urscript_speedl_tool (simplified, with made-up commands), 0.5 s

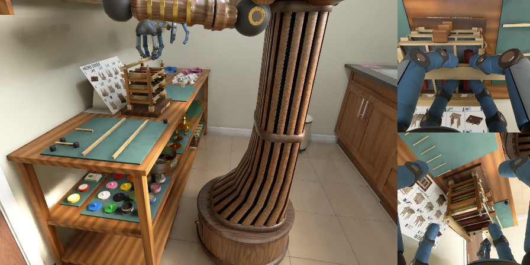R -171 123 1630, -14 97 -21, 18 -19 -97, 140, tips 0 -80 179, 79 0 179, 0 79 179, -79 0 179. L -254 183 1299, 1 100 -1, 56 -1 -83, 32, tips 0 25 178, 26 1 178, -1 -26 178, -26 -2 178. Base. Camera 1302, 0 44 90, 100 0 0

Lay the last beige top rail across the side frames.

right: speedl(in_tool([0.000, 0.000, 0.000, 0.00, 0.00, 0.00]), a=5)
right: rq_move(72)
right: set_thumb([0.000, 0.000, 0.000])
right: set_index([0.000, 0.000, 0.000])
right: set_middle([0.000, 0.000, 0.000])
right: set_ring([0.000, 0.000, 0.000])
left: speedl(in_tool([0.077, -0.074, 0.020, 0.00, 0.00, 0.00]), a=5)
left: rq_move(233)
left: set_thumb([0.000, 0.000, 0.000])
left: set_index([0.000, 0.000, 0.000])
left: set_middle([0.000, 0.000, 0.000])
left: set_ring([0.000, 0.000, 0.000])
set_base([0.000, 0.000, 0.000])
